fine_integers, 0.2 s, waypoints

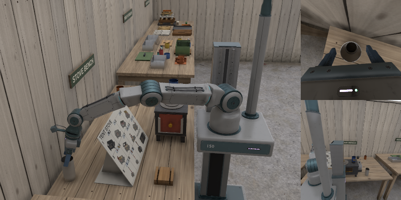R 283 -749 785, 12 -32 -94, -93 -38 0, 84. Base. Camera 1339 -179 1625, -89 -13 -43, -14 99 -2
28292,-74903,78545,24199,-16264,4202,8397,0,0,0

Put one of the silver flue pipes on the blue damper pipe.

28286,-74850,75549,24239,-16113,4344,6253,1,0,2
